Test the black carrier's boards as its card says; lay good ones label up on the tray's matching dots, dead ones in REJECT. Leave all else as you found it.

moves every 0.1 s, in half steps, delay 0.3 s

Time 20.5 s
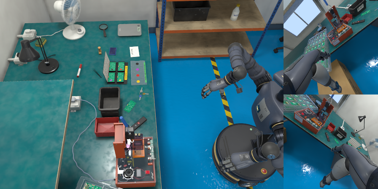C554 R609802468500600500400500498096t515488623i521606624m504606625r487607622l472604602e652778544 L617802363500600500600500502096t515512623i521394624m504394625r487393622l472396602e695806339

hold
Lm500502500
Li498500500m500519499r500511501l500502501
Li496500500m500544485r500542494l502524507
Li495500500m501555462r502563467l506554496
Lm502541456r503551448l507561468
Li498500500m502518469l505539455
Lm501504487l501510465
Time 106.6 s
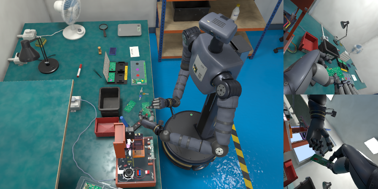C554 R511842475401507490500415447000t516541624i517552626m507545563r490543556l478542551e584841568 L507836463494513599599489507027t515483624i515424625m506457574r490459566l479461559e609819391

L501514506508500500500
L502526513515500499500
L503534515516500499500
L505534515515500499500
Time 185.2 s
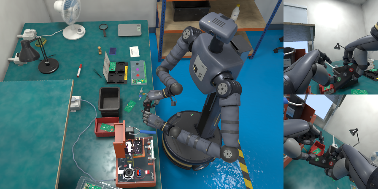C554 R511827467463592491407463503020t515523624i516569625m506545563r490543556l478542551e537828541 L511821448447549569569572502026t515482624i515424625m507457574r490460566l478461560e617795374

L578484425505510515500
L554486409505510515500
L534488397505510515500
L519490390505508515500
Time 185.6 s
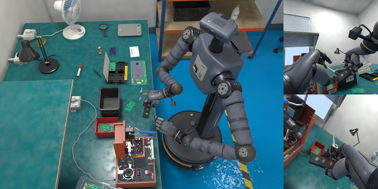C554 R511827468463592491407463503020t516522624i516569625m506545563r490543556l478542551e537829541 L529817434445541573561579501026t515482624i515424625m507457574r490460566l478461560e630778369

L507490389505508515500
L491488398505510517500
L476486414504510519500
L452484454506510520500
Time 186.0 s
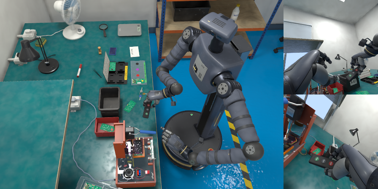C554 R511827467463592491407463503020t516522624i516569625m506545563r490543556l478542551e537829541 L534814411446533578552585501026t515482624i515424625m507457574r490460566l478461560e633773369

L434484493507508518500e434544504
L429484519505508515500
L434486528502506513500
L448496537
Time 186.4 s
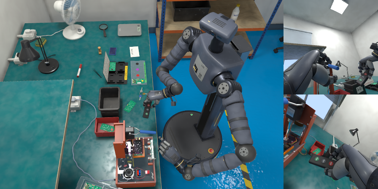C554 R511827467463592491407463503020t516522624i516569625m506545563r490543556l478542551e537829541 L526811400448522583540592501026t515482624i515424625m507457574r490460566l478461560e622782369

L461504541501500504500
L474506540
L481506533
L490504519
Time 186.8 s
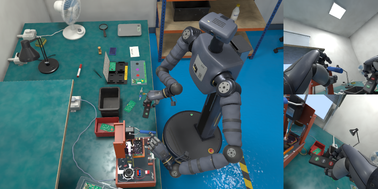C554 R511827468463592491407463503020t516522624i516569625m506545563r490543556l478542551e537829541 L514809408450518585534594501026t515482624i515424625m507457574r490460566l478461560e612788371

L497502506
L500500500
hold
R500502500 L500498500500500498500
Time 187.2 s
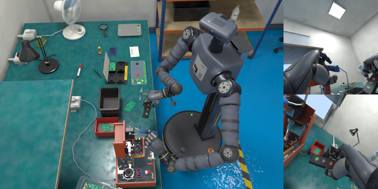C554 R511827467463592491407463503020t516522624i516569625m506545563r490543556l478542551e537829541 L512810412449517584534594501026t515482624i515424625m507457574r490460566l478461560e610790372

R496508501496504499500 L502488500499500494500
R494518501492508498500 L504476501500500490500
R490528500488512498500 L504462501501500484500
R488536500486514497500 L502450500502500480500
R486540499484516497500 L498436500501500476500t502498500
R486540499483516495500 L490428500501500472500t502495500
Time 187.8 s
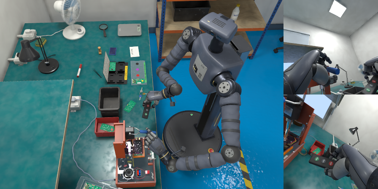C554 R510829467463592489407464508020t516522624i516569625m506545563r490543556l478542551e540830542 L512807412450520585539592501027t514482624i515424625m507457574r490460566l478461560e613786370

R486538499483516495500 L480426500502500470500t502493500
R486540499484516497500 L469428500502500470500t501492500
R484540499484516497500e515508505 L458436498502498470500t501490500
R484540499484516497500e514508503 L449442498502498470500
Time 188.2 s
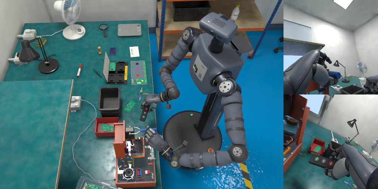C554 R507838467465592483408469522020t516522624i516569625m506545563r490543556l478542551e545833544 L511794412455528585556583502032t515488624i515424625m507457574r490460566l478461560e618776368

R484540499485516495500e516508501 L443450497502500468500t500490499
R486540499483516495500e520508500 L438458496502500468500t499490499
R486540497483516495500e518506499 L431468497500498467500
R484542499484516497500 L427478496500498469500t497491499
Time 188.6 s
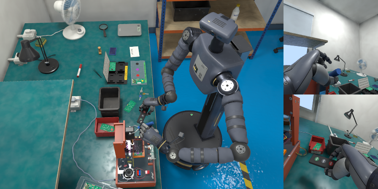C554 R504847466464590477411474537020t516522624i516569625m506545563r490543556l478542551e548835545 L503781412462537585573568503029t517485625i515424625m507457574r490460566l478461560e613770367

R484540499484516497500 L428488494501500472500
R484542499485516495500 L432500495501500476500t496493499
R484540497485516495500 L440508495500500480500
R484540497484516497500 L450514496499500484500t495495499
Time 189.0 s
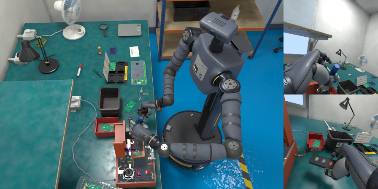C554 R501855465464588470415482550020t516522624i516569625m506545563r490543556l478542551e552837545 L489775411471543586587550504025t518481625i515424625m507457574r490460566l478461560e600763368

R486540497484516497500 L458516496498498487500t494497499
R486542497485516495500 L467514494500500490500
R486542497485516495500e505500493 L485504483t494499499
R488542498487514495500 L506496471t493499499
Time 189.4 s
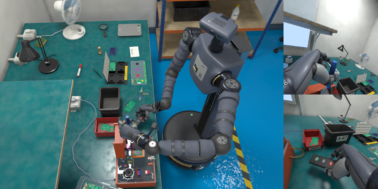C554 R497864465462585464421491561020t516522624i516569625m506545563r490543556l478542551e556838543 L478775411478546586593537504023t518478624i515424625m507457574r490460566l478461560e588759371

R490534498492508498500 L526490452498498500500t493498499
R498528498496504499500 L540492439498498498500t494497499
R500522498 L557520446497500495500t501501500
R500518500 L569552458495500493500t504503501
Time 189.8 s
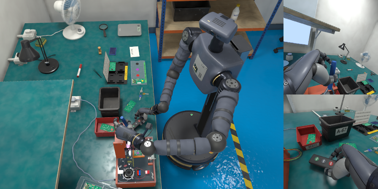C554 R494873464461583459428501570020t516522624i516569625m506545563r490543556l478542551e558838542 L476774408479547586594534504025t513481624i515424625m507457574r490460566l478461560e588758371

R500510502 L574572467494500491500
L572576467494500491500t503502501
L572578467494500491500
Rt501525493 L571580469494498489500
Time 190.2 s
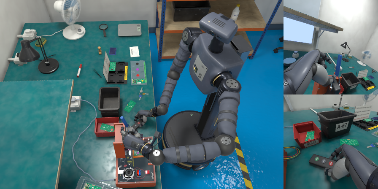C554 R494877464461582459429501571020t516522624i516569625m506545563r490543556l478542551e558838542 L489780397480550584595530505025t513481624i515424625m507457574r490460566l478461560e600759368

L566582474494498489500
L559586479494500489500
L547596487492500486500e516508499
L536602495493500484500
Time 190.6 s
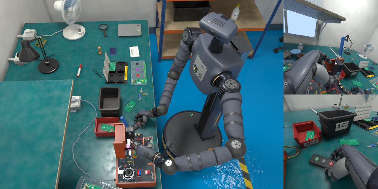C554 R494877464461582459429501570020t515522624i516569625m506545563r490543556l478542551e558838542 L504797390483555582597523505026t515482625i515424625m507457574r490460566l478461560e612763366

L524604503495500485500
L517608509495500483500
L508604514495498485500
L499594516494498487500
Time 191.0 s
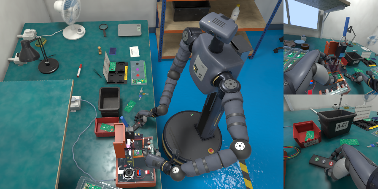C554 R494877464461582459429501570020t515523624i516569625m506545563r490543556l478542551e558838542 L514818387488560579599514504026t515482625i515424625m507457574r490460566l478461560e614766366

L493570517496500491500
L489544512497500495500
L493520505
Rt503525493
